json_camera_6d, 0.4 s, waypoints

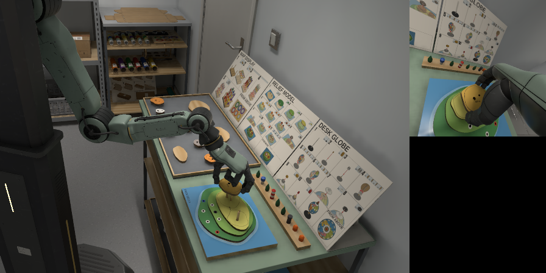R 88 162 1226, -9 84 54, 95 23 -21, 75, tips 20 10 149, 30 103 150, 8 105 150, -13 52 68. Base. Camera 904, 8 -84 -54
{"arm": {"position": [0.088, 0.162, 1.226], "rotation": [0.301, -0.492, 0.817, 0.950, 0.233, -0.209], "gripper": 0.075, "thumb": [0.020, 0.010, 0.149], "index": [0.030, 0.103, 0.150], "middle": [0.008, 0.105, 0.150], "ring": [-0.013, 0.052, 0.068]}, "base": [0.000, 0.000, 0.000]}

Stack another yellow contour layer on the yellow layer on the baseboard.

{"arm": {"position": [0.087, 0.178, 1.238], "rotation": [0.302, -0.498, 0.813, 0.949, 0.237, -0.207], "gripper": 0.060, "thumb": [0.021, 0.028, 0.147], "index": [0.030, 0.094, 0.150], "middle": [0.008, 0.095, 0.149], "ring": [-0.013, 0.051, 0.068]}, "base": [0.000, 0.000, 0.000]}
